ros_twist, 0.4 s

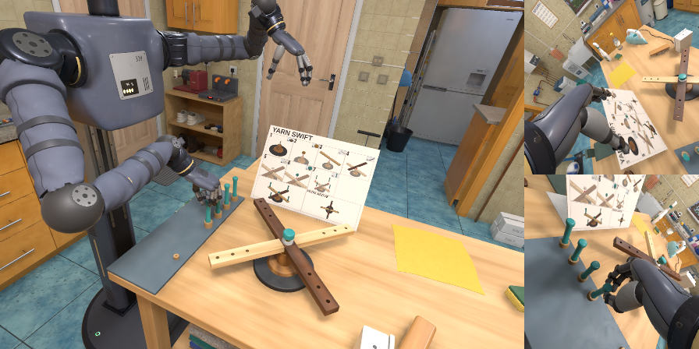R 339 22 110, 0 0 -100, 86 50 0, 10, tips 16 35 123, 24 65 125, 6 55 124, -10 40 63, -21 39 57. L 477 263 479, 0 0 -100, -100 0 0, 96, tips 15 12 123, 21 -106 124, 4 -106 125, -13 -107 122, -28 -104 102. Base. Camera 752 -606 648, -31 81 -50, 91 40 8

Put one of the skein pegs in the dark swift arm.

right_twist: {linear: {x: 0.008, y: -0.003, z: 0.059}, angular: {x: 0.00, y: 0.00, z: -0.02}}
right_gripper: {position: 0.000}
right_thumb: {thumb_x: -0.004, thumb_y: -0.014, thumb_z: 0.006}
right_index: {index_x: 0.001, index_y: -0.001, index_z: -0.002}
right_middle: {middle_x: 0.003, middle_y: 0.008, middle_z: 0.005}
right_ring: {ring_x: 0.000, ring_y: 0.000, ring_z: -0.009}
right_little: {little_x: 0.002, little_y: 0.003, little_z: -0.004}
left_twist: {linear: {x: 0.000, y: 0.000, z: 0.000}, angular: {x: 0.00, y: 0.00, z: 0.00}}
left_gripper: {position: 0.096}
left_thumb: {thumb_x: 0.000, thumb_y: 0.000, thumb_z: 0.000}
left_index: {index_x: 0.000, index_y: 0.000, index_z: 0.000}
left_middle: {middle_x: 0.000, middle_y: 0.000, middle_z: 0.000}
left_ring: {ring_x: 0.000, ring_y: 0.000, ring_z: 0.000}
left_little: {little_x: 0.000, little_y: 0.000, little_z: 0.000}
cmd_vel: {linear: {x: 0.000, y: 0.000}, angular: {z: 0.000}}
